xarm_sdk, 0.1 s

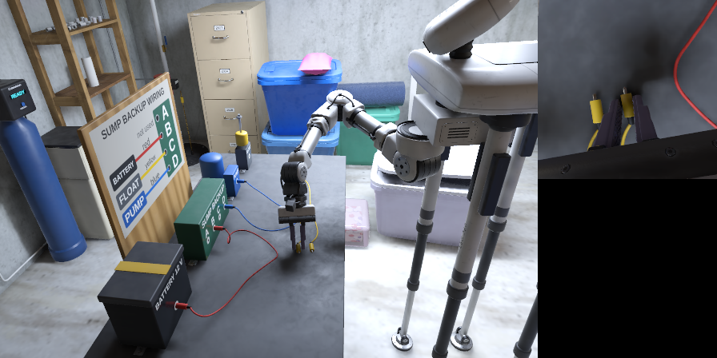R 600 107 15, -1 47 -88, 100 3 0, 16. Base. Camera 618 986 776, 5 -86 -51, -100 -2 -7
arm.set_servo_cartesian([599.6, 107.5, 15.4, 180.0, -28.1, 91.9])
arm.set_gripper_position(126)
base.move(0.0, 0.0, 0.0)

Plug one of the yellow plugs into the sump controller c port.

arm.set_servo_cartesian([599.8, 107.5, 15.4, 179.9, -28.0, 91.9])
arm.set_gripper_position(2)
base.move(0.0, 0.1, 0.0)
